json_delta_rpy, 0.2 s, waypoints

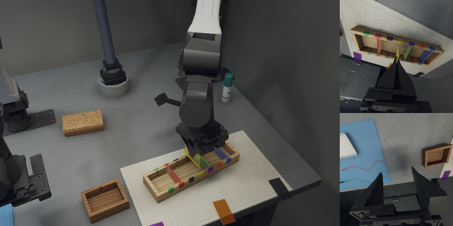R 397 -293 114, -1 5 -100, -5 100 5, 75. L 403 80 69, 25 0 -97, -17 98 -4, 1. Camera 871 -175 656, -69 29 -66, 39 92 0

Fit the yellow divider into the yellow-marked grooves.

{"right": {"position": {"x": 0.0, "y": 0.2, "z": 0.0}}, "left": {"position": {"x": 0.8, "y": 1.4, "z": -4.5}, "rotation": {"roll": 0.0, "pitch": -0.3, "yaw": -0.7}, "grip": 0.00}}
